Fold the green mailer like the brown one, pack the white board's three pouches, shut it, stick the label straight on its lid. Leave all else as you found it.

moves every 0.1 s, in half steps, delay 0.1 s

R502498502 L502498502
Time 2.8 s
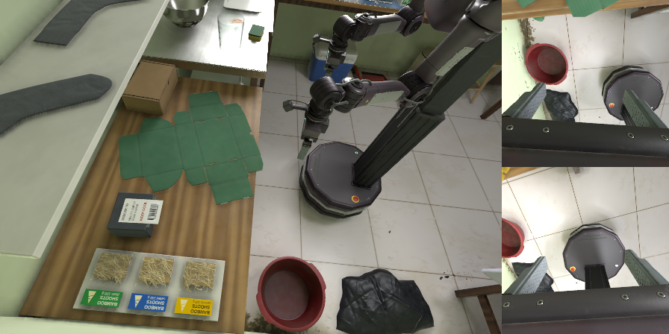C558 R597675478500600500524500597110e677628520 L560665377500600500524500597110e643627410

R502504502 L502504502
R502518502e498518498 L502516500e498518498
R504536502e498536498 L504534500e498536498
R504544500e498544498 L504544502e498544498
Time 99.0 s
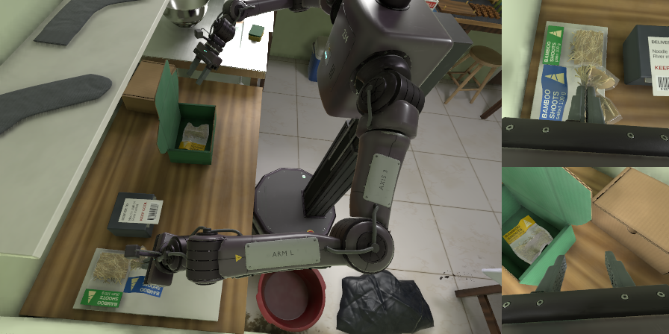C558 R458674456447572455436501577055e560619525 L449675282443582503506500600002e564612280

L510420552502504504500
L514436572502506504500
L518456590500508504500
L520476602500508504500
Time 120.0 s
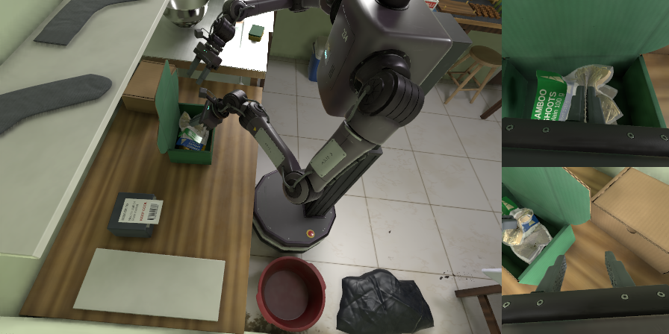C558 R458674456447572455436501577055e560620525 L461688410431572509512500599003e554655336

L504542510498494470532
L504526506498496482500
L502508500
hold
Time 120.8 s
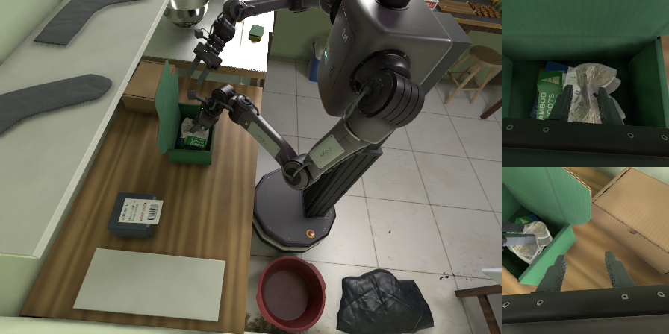C558 R458674456447571455436501577055e560620525 L461695412445583505509500600035e554657344

hold
hold
L502496500
hold
hold
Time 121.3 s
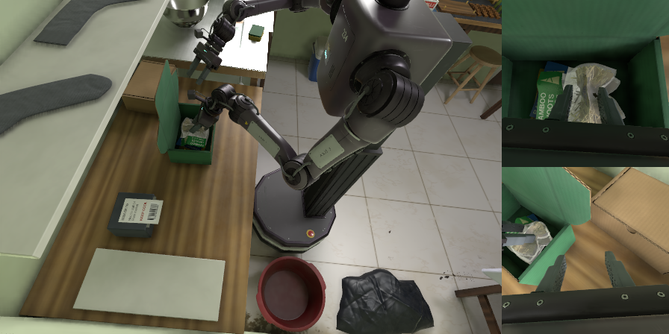C558 R458674456447571455436501577055e560620525 L461695412445583505509500600035e554657344

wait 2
R502494498 L504494498
R502484498e498488498 L504484498e498484500
R502470498e498472498 L502472498e498468502
R502458498e498462498 L502458498e498460504
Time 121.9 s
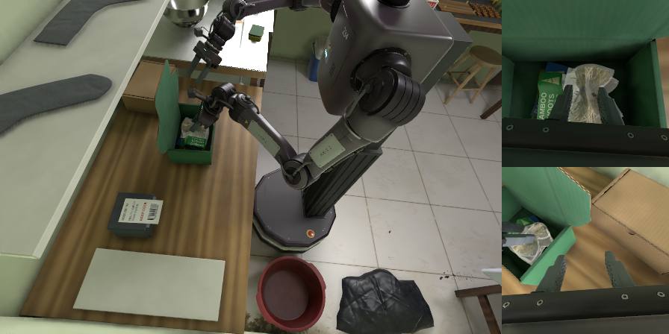C558 R458671456447571455436501577055e560616525 L461692412445583505509500600035e553653344

R504448498e496460498 L504450498e498460504
R504448498e496460498 L502448496e498458504
R502456498e496460498 L500456496e498458504
R502458498e496462498 L502458498e498458504
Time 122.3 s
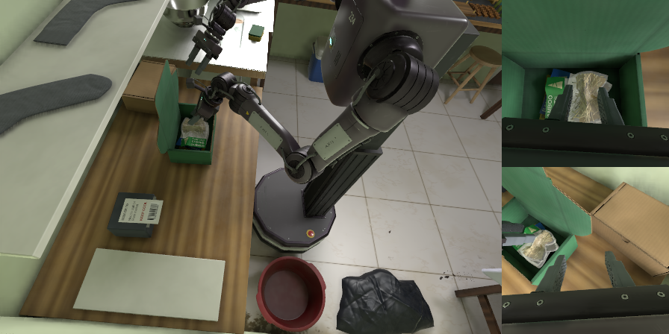C558 R458660456447572455436501577055e560607525 L461681412445583505509500600035e553644344

R502456498e496462498 L502458498e498460504
R502458498e496464498 L502460498e500460504
R502460498e496464498 L502460498e500460504
R502458498e496462498 L502458498e498460504
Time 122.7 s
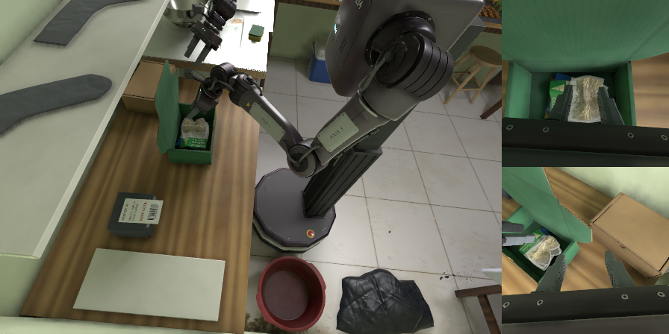C558 R458651456447571455436501577055e560598525 L461672412445583505509500600035e553635344

R502460498e498464498 L502460498e498460504
R502464498e498466496 L502464498e500460504
R504474498e498470496 L502474498e502462506
Re498484496 Le502478506
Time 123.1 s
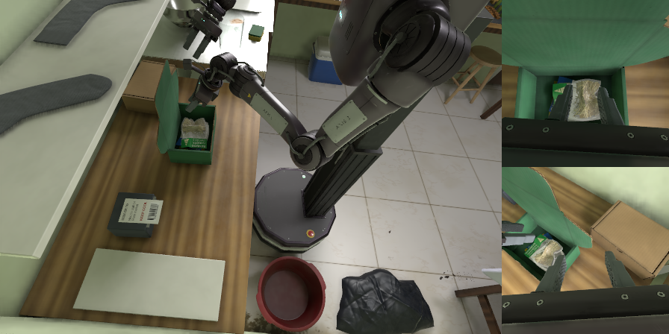C558 R458644456447571455436501577055e560590525 L461665412445583505509500600035e554627344

hold
R502498498
hold
hold
